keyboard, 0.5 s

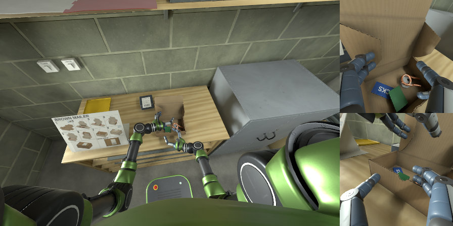R 1 844 363, -60 17 78, 75 -22 62, 71, tips 0 -44 145, 12 43 147, -12 44 147. L -27 760 466, 44 38 81, 89 -9 -45, 90, tips 0 54 145, 12 -54 146, -12 -52 147. Base. Head -9 57. Camera 925, 0 84 55, 100 0 0

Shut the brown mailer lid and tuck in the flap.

R> x1 L> d3 w20 q2 l1 x1 index 0 1 0
